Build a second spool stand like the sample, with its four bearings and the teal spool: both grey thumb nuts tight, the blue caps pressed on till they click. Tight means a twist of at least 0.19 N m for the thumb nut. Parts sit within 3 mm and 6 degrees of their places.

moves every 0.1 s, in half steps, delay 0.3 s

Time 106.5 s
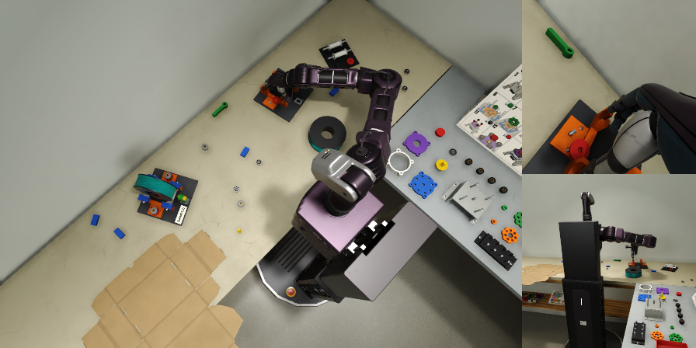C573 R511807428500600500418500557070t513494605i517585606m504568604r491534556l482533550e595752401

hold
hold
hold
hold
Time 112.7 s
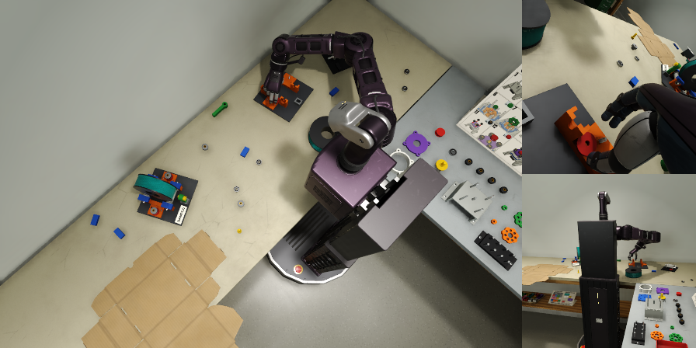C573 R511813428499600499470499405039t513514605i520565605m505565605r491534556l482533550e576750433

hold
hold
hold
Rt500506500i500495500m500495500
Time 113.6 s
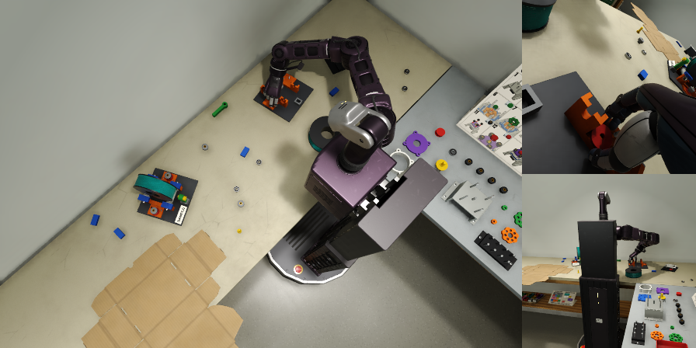C573 R511821428499600500470499405030t513518605i520561605m505561605r491534556l482533550e574753432

Ri500499500m500499500
Rt500508498i499497499m500498499r500500499l500500499
R501500498t501515496i499495498m500496498r500500497l500500498
Rt502517495i499493498m500494497l501500498
Ri499492498m500493497l501500498
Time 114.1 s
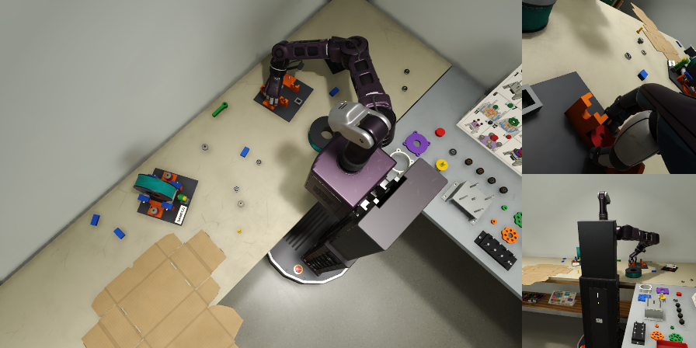C573 R511821428499600500470499405025t513519605i520557606m505556606r491534556l482533550e574753432

Ri499491498r500500498l501500498
Rr500500498
Rr500500498l500500498
hold
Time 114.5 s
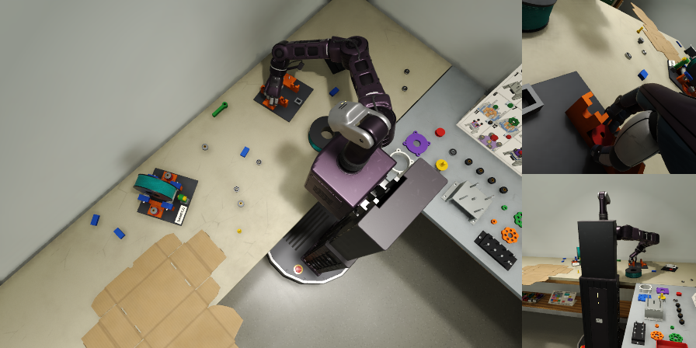C573 R511821428499600500470499405023t512522604i520558605m505557605r492534553l482533548e574753432

Rr500500498l500500498
hold
R501498496
Rr500501498l500501498
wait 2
R498468499
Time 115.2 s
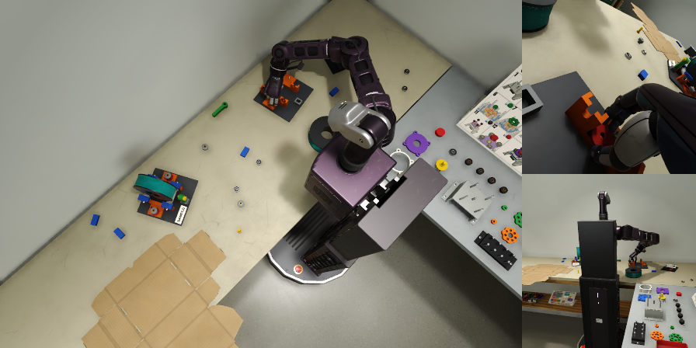C573 R511821428499600500470499405023t512521604i520557605m506556605r492534549l482533545e574753432

R496438499500504500500
R494434498500516500500m499493498r500501499l500501499
R495452497500528500500
R495472497500536500500
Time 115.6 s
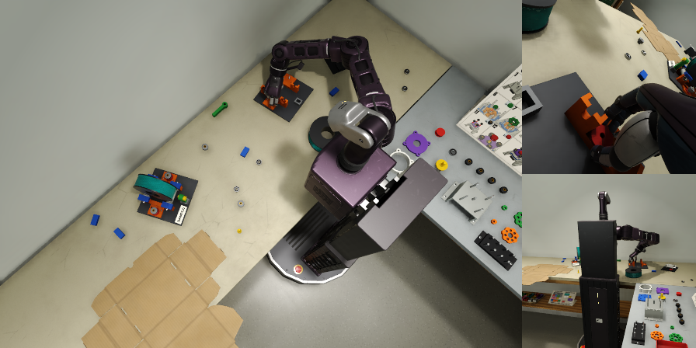C573 R511819428499600500470499405023t512521604i520557605m506556605r492535548l482534543e574752432

R495484497500540500500e532486502
R496490495500540500500e529484503
R496490495500538500500
R496490495500538500500
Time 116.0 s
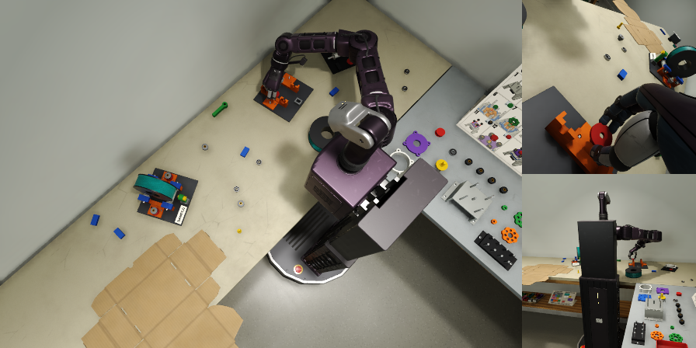C573 R510809428499600500457500410023t513521604i520557605m505556605r492535547l482535542e580747433

R496490495499540502500
R496490495499540502500
R496490495500538500500
R496490495500538500500
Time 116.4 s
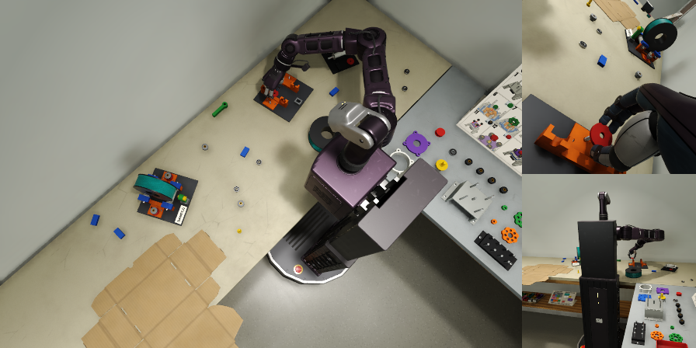C573 R509807427500600500431500428023t513521604i520557605m505556605r492535547l482535542e586744433

R496492495500540500500
R496496495500540500500
R496500495500540500500
R496506495500538500500e507486500
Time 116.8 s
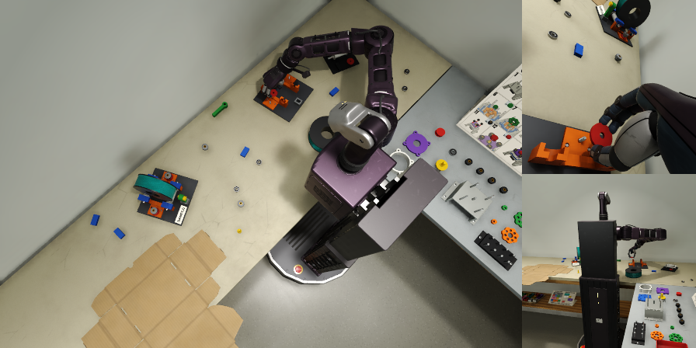C573 R509805427500600500415500447023t513521604i520557605m505556605r492535547l482535542e591742433

R496510495499538502500
R496512495499540502500
R496514495500540500500
R496516495500540500500
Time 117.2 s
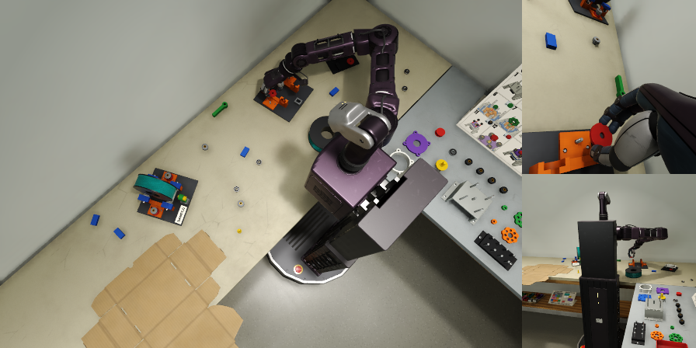C573 R508805426500600500403500476023t513521604i520557605m505556605r492535547l482535542e593740433

R493516496500540500500
R495516497500540500500
R496516495500540500500
R496516495500540500500
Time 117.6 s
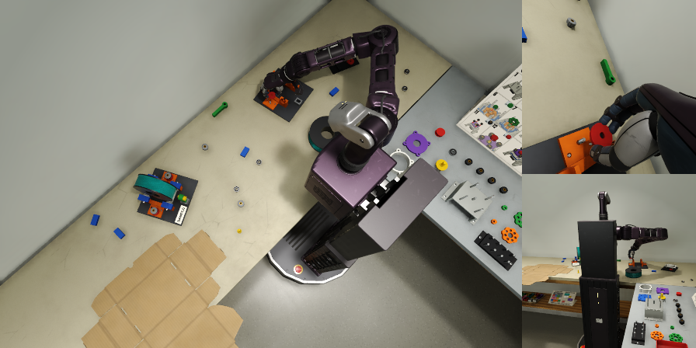C573 R507808426499600500400499504023t513521604i520557605m505556605r492535547l482535542e593742433

R496516495500538500500t500515496m500494498r499501500
R495514497500536500500
R496512495500530500500
R498510496500526500500
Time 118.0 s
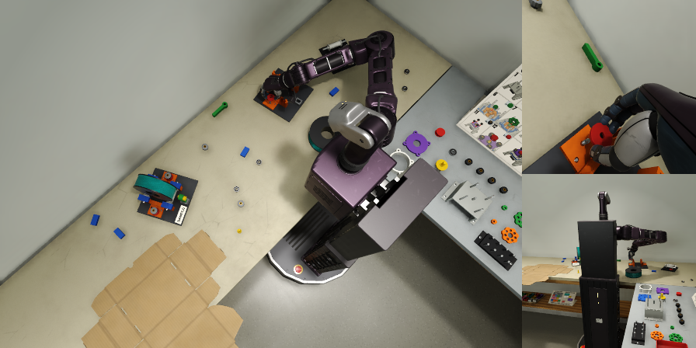C573 R506811425499600500405499532023t513521604i520557605m505556605r492535547l482535542e592748432

R498508496500520500500
R498504496500512500500
hold
hold
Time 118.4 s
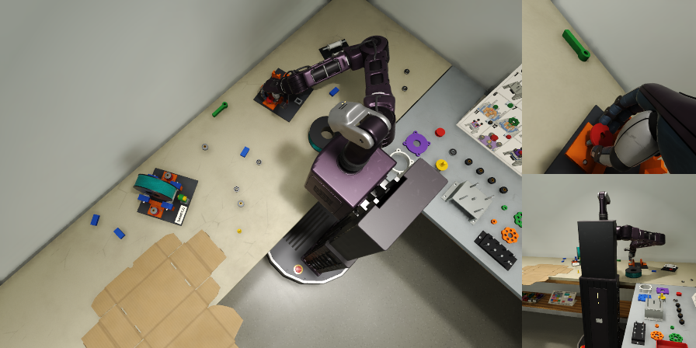C573 R506814425499600499415499553023t512521604i520557605m505556605r491536547l482535542e589752431

R501498498501500498500
Rt503515497
R498500499
hold
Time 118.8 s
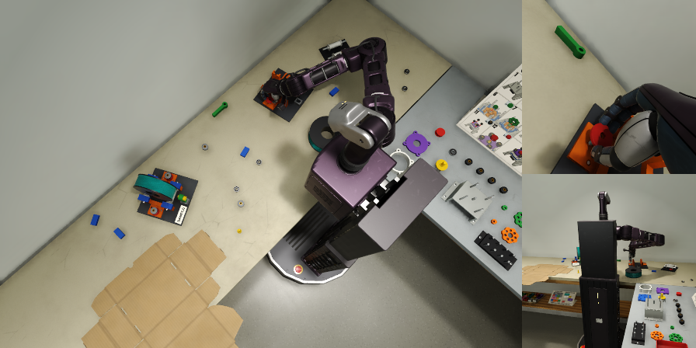C573 R506815425499600499418499557023t512521604i520557605m505556605r491536547l482535542e588753431

R499500497
R499502497
R501506498
R500508500499500502500
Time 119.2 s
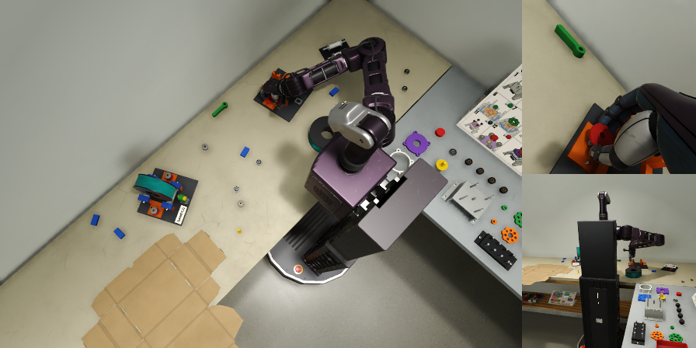C573 R506815425500600500418500557023t513521605i520557605m505556605r491536547l482535542e588753431

R502510501
R502510501
R500510500
R499510497
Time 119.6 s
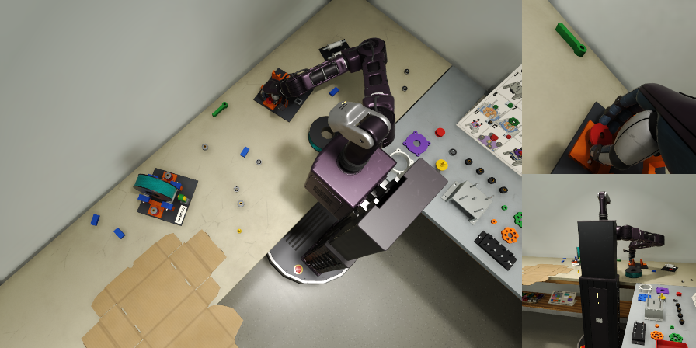C573 R506816425499600499418500557023t513521605i520557605m505556605r491536547l482535542e588754431

R499510497
R499510497t501515496
R499510497
R499510497e497500501
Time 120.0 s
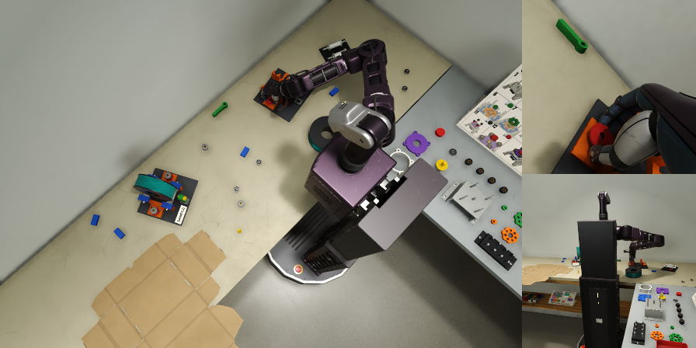C573 R506819425499600499418500557023t513521605i520557605m505556605r491536547l482535542e588755431

R498510499e497500501
R498506499
hold
R499500497
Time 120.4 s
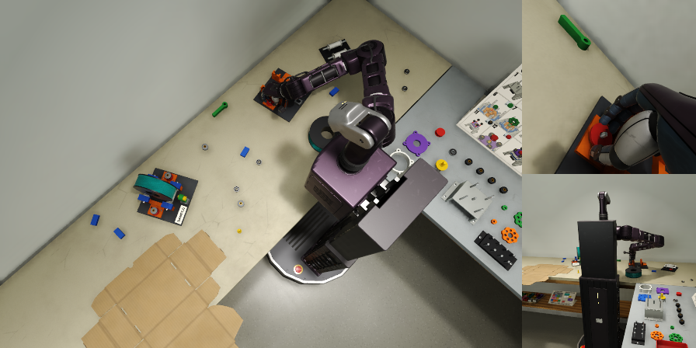C573 R506821425499600499418500557023t513521605i520557605m505556605r491536547l482535542e588756431

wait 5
R501500498t501509498i499495499m500497499
Rt500501500i500499500m500499500
Rt500498500i500502500m500502500
Rt500496500i500504500m500504500
Rt500492500i500508500m500508500r500500501l500500501
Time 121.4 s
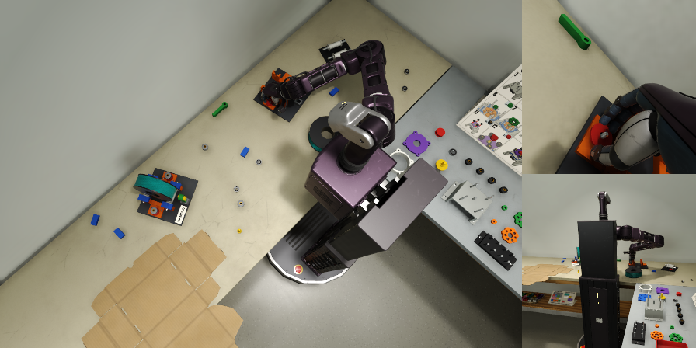C573 R506821425499600499418500557023t512521605i520557605m505556605r491536547l482535542e588756431

Rt500492500m500508500r500498503l501498502
Rt500492500i500503500m500505500r501497504l500499504
Rt500497500r500499505l501498505
Rt500501500r500500503l500499504
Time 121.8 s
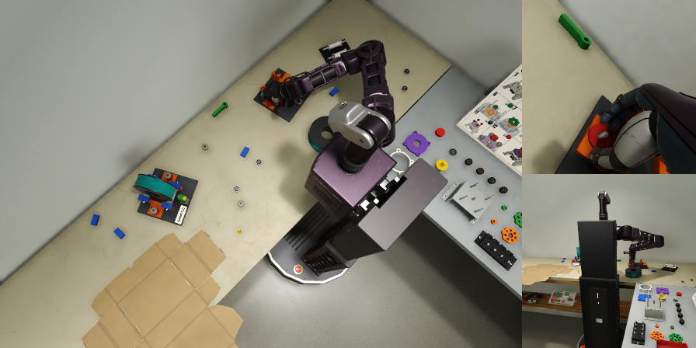C573 R506821425499600499418500557034t512517605i520563606m505562605r491536547l481535543e588756431

Rr500500502l501499503
R498490499m501501500r500500502
R498472499l500500502
R499452497r500500502l500500501
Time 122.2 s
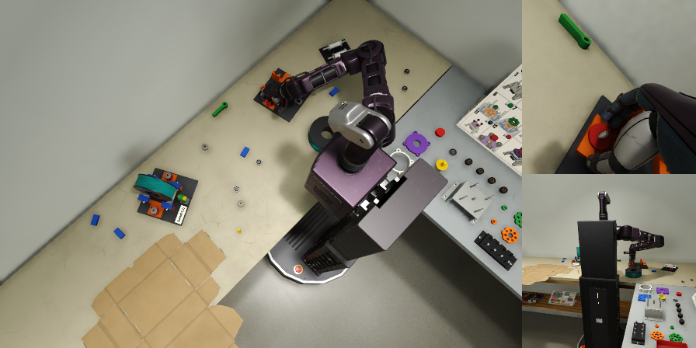C573 R506821425499600499418500557040t512512605i520565606m505565605r491534552l482533548e588756430

R499440497m500499500l500500501
R499446497
R499470497r500500501
hold
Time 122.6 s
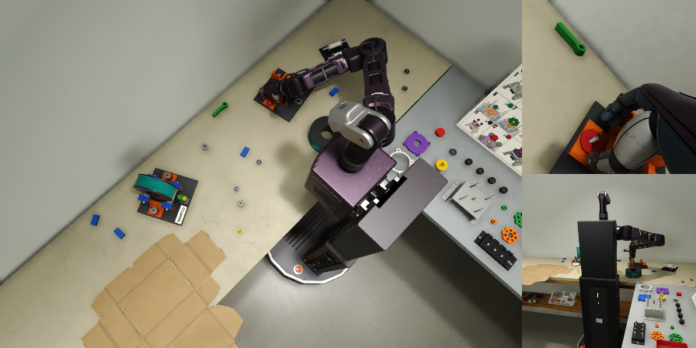C573 R506815425499600499418499557039t512513605i520565606m506566605r492534555l482533550e588754431

hold
R498500499
R502500501t500499500i500501500m500501500
R523498513500498500500
R549498527500494500500
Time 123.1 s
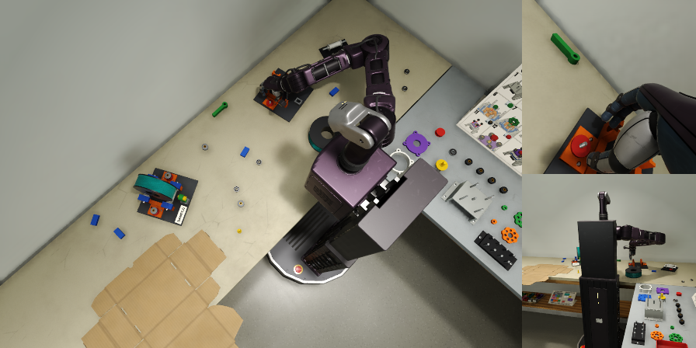C573 R506809425499600499418499557039t512513605i520565606m506565605r492534556l482532550e589751432

R573498541502492501500
R588498548500490500500
R595498553500490500500
R595498556500490500500
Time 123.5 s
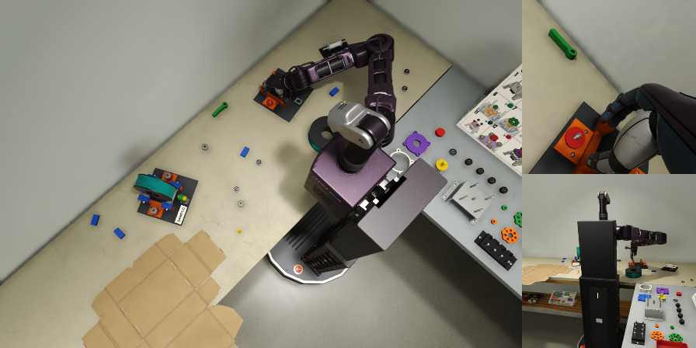C573 R509809427499600499417500556040t512513605i520566606m506565605r492534556l482532550e595749431

R593498554501490498500
R592498553501490498500
R592496553500490500500
R592496556500490500500
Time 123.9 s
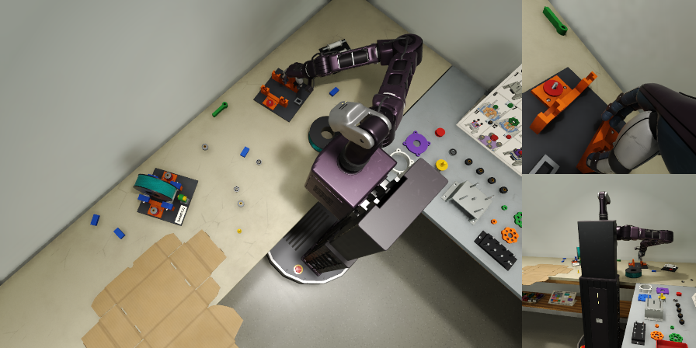C573 R530809439498600499413499550040t512513605i520566606m506566605r492534556l482532550e614743426

R592498556501490498500
R593500554501490498500
R590498552501488498500
R590496552501488498500
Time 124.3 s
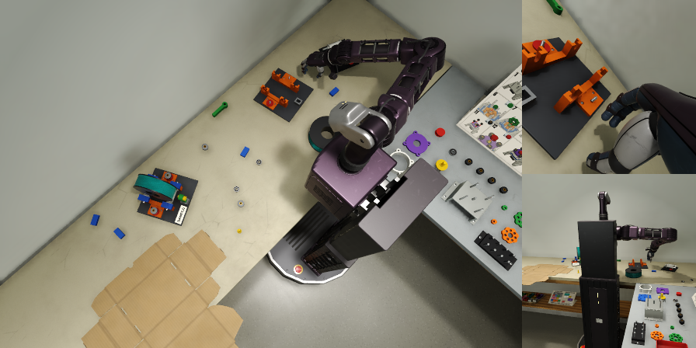C573 R546808449499600499410499544041t512513605i520566606m506566605r492534556l482532550e627737418

R588498551500490500500
R587498550500490500500
R579498547501490498500
R571498542501490498500
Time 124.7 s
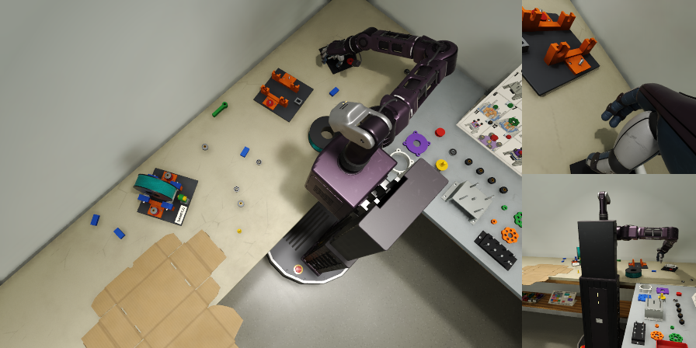C573 R566808461499600500407499537041t512513605i520566606m506566605r492534556l482532550e632735414

R559498534501492498500
R548498529500494500500
R528498516
hold
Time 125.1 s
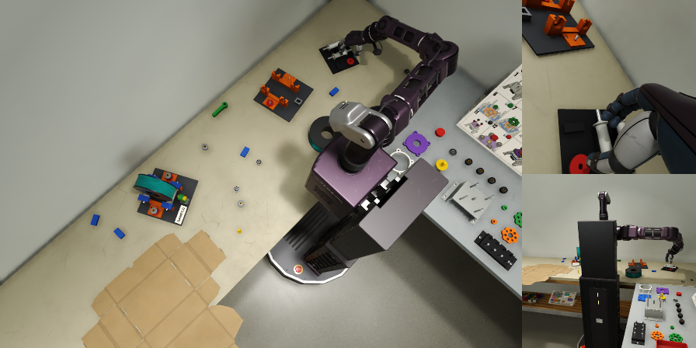C573 R586808473499600500405500530041t512513605i520566606m506566605r492534556l482532550e632735414

hold
R498498499
hold
hold
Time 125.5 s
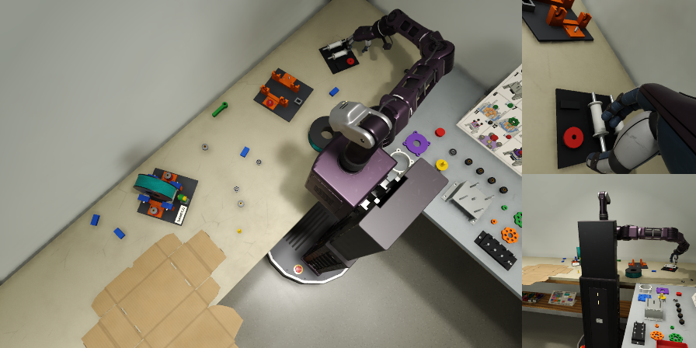C573 R593808477499600500404499528041t512513605i520566606m506566605r492534556l482532550e631736415

hold
hold
R497498498
R496498499
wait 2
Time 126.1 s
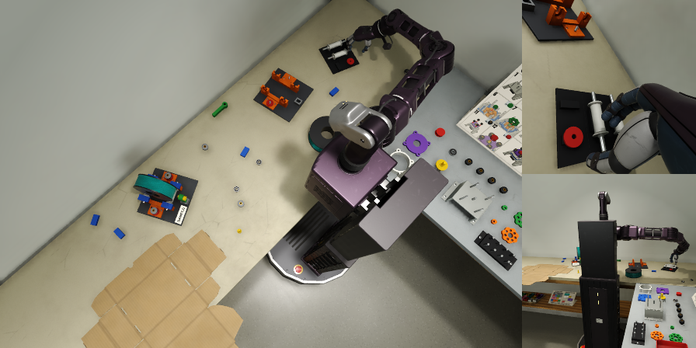C573 R593808477499600500404499528041t512513605i520566606m506566605r492534556l482532550e630736415

hold
R492522490501500498500
R485546483
R485558483
R487554487
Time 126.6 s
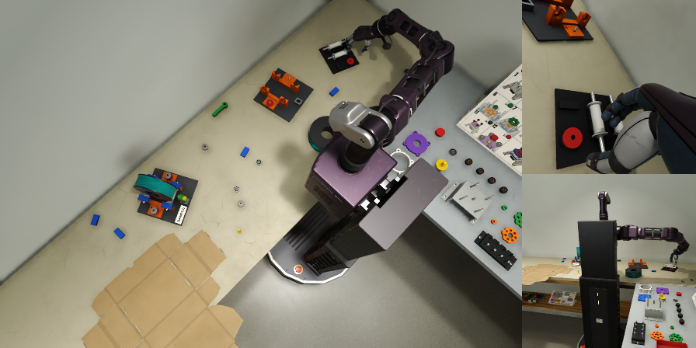C573 R592808477499600500404499528041t512513605i520566606m506566605r492534556l482532550e630736415

R493546493
R496536495
R498520499
hold
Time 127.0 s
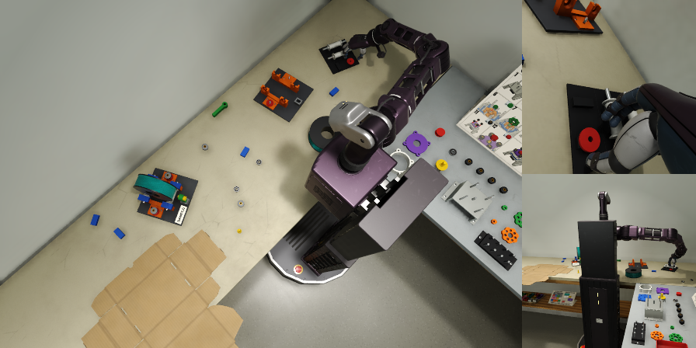C573 R590818475500600500404500528041t512513605i520566606m506566605r492534556l482532550e628738417

hold
hold
Rt500506500i500494500m500495500
hold
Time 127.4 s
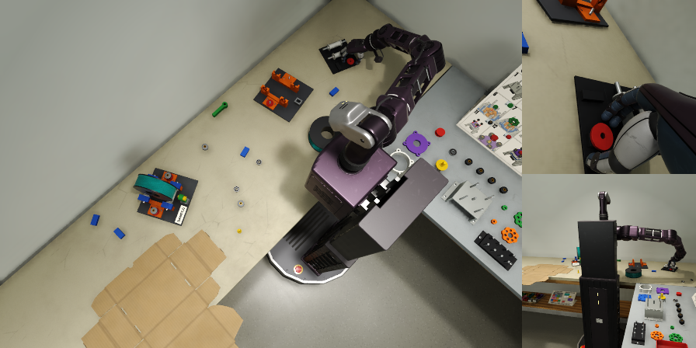C573 R589823474500600500404500528041t512513605i520566606m506566605r492534556l482532550e626741418

Ri500494500m500495500
Rt500505500i500494500m500495500
Rt500505500i500494500m500495500
Rt500505500i500494500m500495500
Rt501504499i500497499m500498499
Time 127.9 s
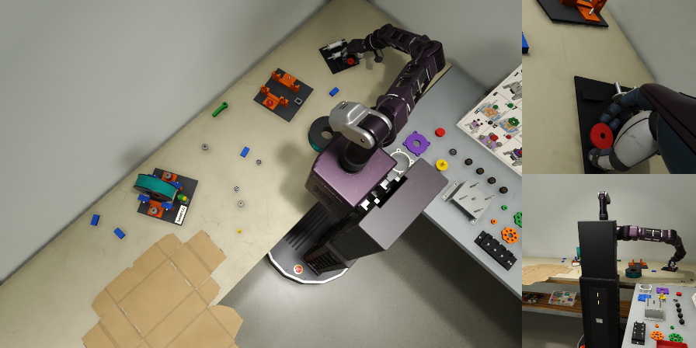C573 R589823474500600500404500528030t512518605i520560606m506561605r492534556l482532550e626740418

Rt501510497i499495498m499496498r500500498l500501499
Rt502515495i498493497m499494497l501500498
Rt502515496i498491498r500500497
R499498497i499490498m500493498l501500498
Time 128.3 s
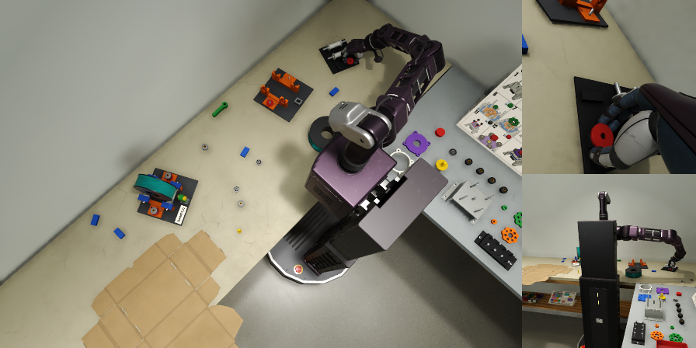C573 R589823474500600500404500528025t512520605i521557606m506558606r492534556l482532550e626740418

Rt502509498i499492498m500495499r500500498l501500498
Rr500500498
Rr500500498l500500498
Rr500500498l500500498
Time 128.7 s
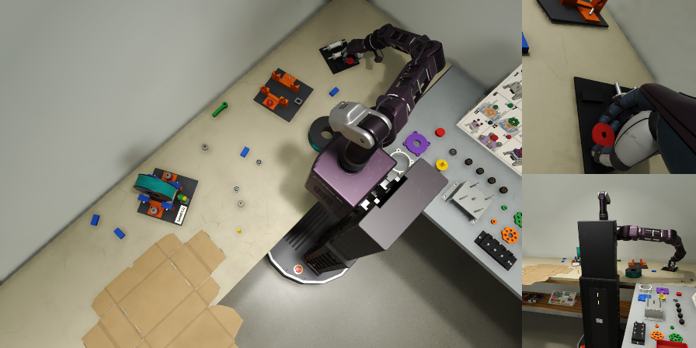C573 R589823474500600500404500528023t512522604i520558606m505558605r492534553l483533548e626740418

R498494499
R497470498r500500498l500500498
R489446495
R458444484500506500500
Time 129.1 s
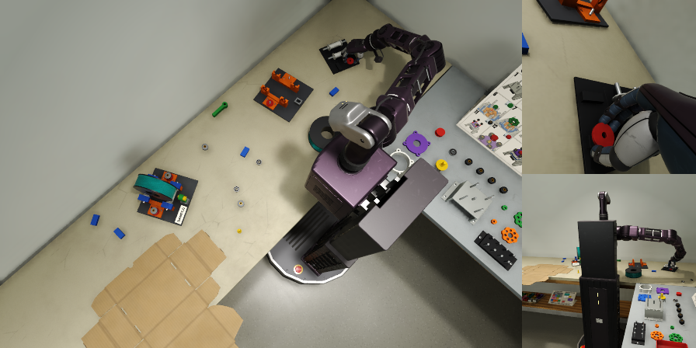C573 R589823474500600500404500528023t512522604i520557605m505558605r492534550l482533545e626740418

R426460475500510500500t501510498m500497499r500501499l500501499
R406480469500514500500
R398496466500514500500t501513497i499492498m500496498r500501499
R396502465500514500500t501515496i499491498m500495498l500501500
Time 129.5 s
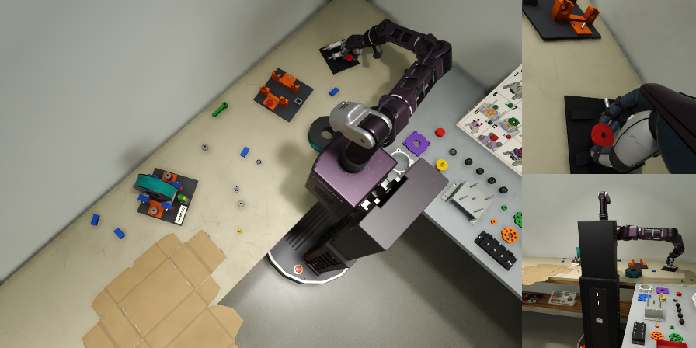C573 R586815473500600500404500529023t513521604i520557605m505557605r492534549l482533544e630737416

R396502465500516500500r500501499
R398502466502516501500
R398504466502516501500l500501499
R402504467500514500500r499501499
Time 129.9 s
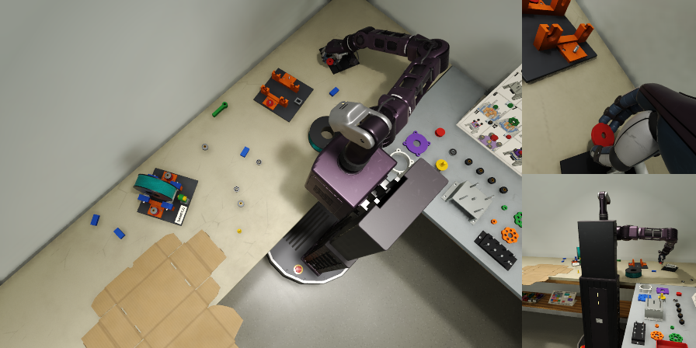C573 R564813466501600500408501539023t512521604i520557605m505557605r492535548l482534543e628737417

R404504468500514500500t502512497i498492498m500496499e443518532
R412504470500514500500t502514497i498491498m500495499
R421502474502512501500t502510498i499493498m500497499
R436502477502510501500
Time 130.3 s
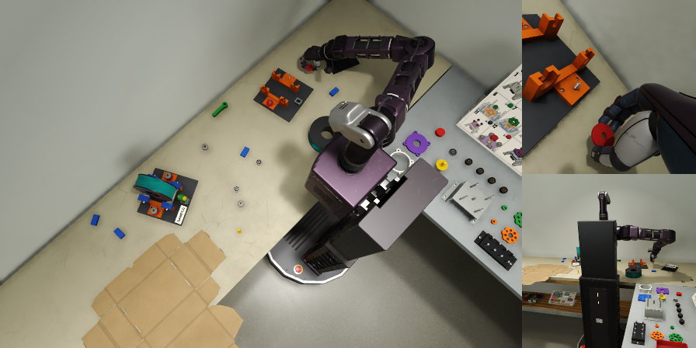C573 R543814459501600500413500549023t512521604i520557605m505557605r492536547l482535542e620741423

R450502481500508500500
R472500488
R489500495500502500500
hold
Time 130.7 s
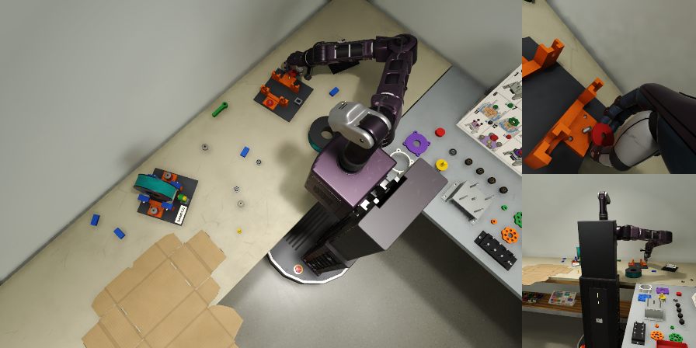C573 R528815454500600501417500556023t512521604i520557605m505557605r491536547l481535542e609745428

hold
hold
hold
hold
hold
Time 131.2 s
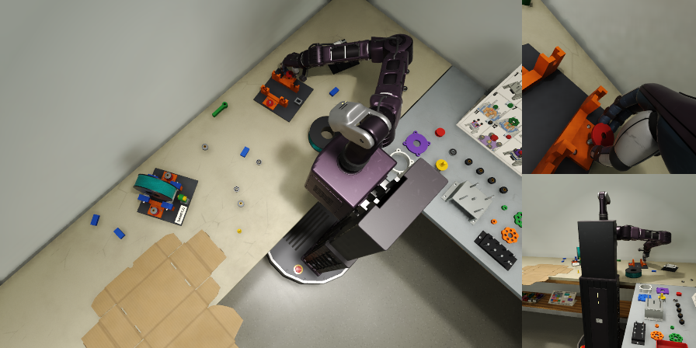C573 R525815454501600501418500557023t512521604i520557605m505557605r491536547l481535542e606746429

hold
R501502498
R501506498499500502500
R501508498496500502500
R501508498496500502500
R499510497
R499510497
R499510497
